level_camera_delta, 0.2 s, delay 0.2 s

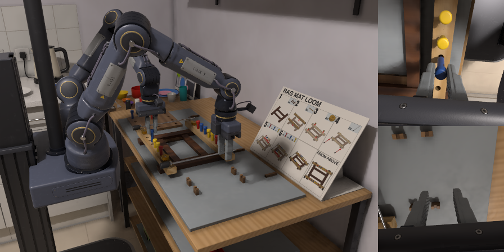R 109 492 964, 0 100 0, 41 0 -91, 35. L -157 527 1245, 0 100 0, -92 0 -40, 17. Base. Camera 645, -1 38 93, 100 1 0

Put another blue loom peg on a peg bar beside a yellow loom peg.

L500522501500500500496 B500500500
